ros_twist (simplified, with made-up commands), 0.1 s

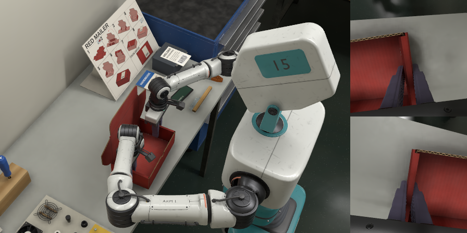R 478 -103 29, 1 0 -100, -6 100 0, 9. L 463 118 34, 1 -2 -100, -6 100 -2, 17. Base. Camera -9 868 1477, 25 -58 -78, -89 -46 6

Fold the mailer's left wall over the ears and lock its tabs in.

right_twist: {linear: {x: 0.000, y: 0.000, z: 0.000}, angular: {x: 0.00, y: 0.00, z: 0.00}}
right_gripper: {position: 0.000}
left_twist: {linear: {x: 0.000, y: 0.000, z: 0.030}, angular: {x: 0.00, y: 0.00, z: 0.00}}
left_gripper: {position: 0.009}
cmd_vel: {linear: {x: 0.000, y: 0.000}, angular: {z: 0.00}}
